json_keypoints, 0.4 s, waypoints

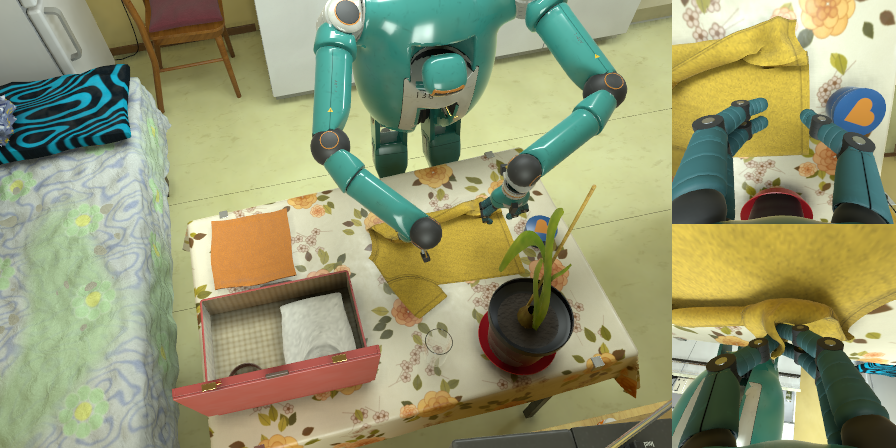R 409 -143 57, -60 4 -80, 13 -98 -15, 0, tips 0 -13 144, 12 -1 145, -12 0 145. L 451 83 95, -15 2 -99, 15 99 0, 35, tips 0 27 145, 12 -26 146, -12 -26 147. Base. Camera 1165 -416 1290, -55 6 -84, 18 98 -5
{"right": {"points": [481.1, -148.4, 153.1, 407.6, -133.3, 58.9, 410.1, -152.9, 55.9], "thumb": [0.0, -12.8, 144.1], "index": [11.5, -1.3, 145.1], "middle": [-11.5, 0.0, 144.6]}, "left": {"points": [469.2, 80.7, 213.5, 455.1, 110.2, 94.8, 446.8, 55.6, 95.1], "thumb": [0.0, 26.8, 145.4], "index": [11.5, -25.6, 146.5], "middle": [-11.5, -25.6, 146.5]}, "base": [0.0, 0.0, 0.000]}

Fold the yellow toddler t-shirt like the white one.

{"right": {"points": [461.5, -150.4, 180.2, 393.7, -133.4, 82.2, 395.3, -153.2, 79.7], "thumb": [0.0, 14.4, 128.4], "index": [11.5, -21.1, 132.7], "middle": [-11.5, -18.7, 133.0]}, "left": {"points": [456.8, 82.3, 214.5, 447.4, 106.8, 95.3, 433.5, 63.8, 96.1], "thumb": [0.0, 22.4, 144.4], "index": [11.5, -21.8, 146.0], "middle": [-11.5, -21.8, 146.1]}, "base": [0.0, -0.2, 0.000]}
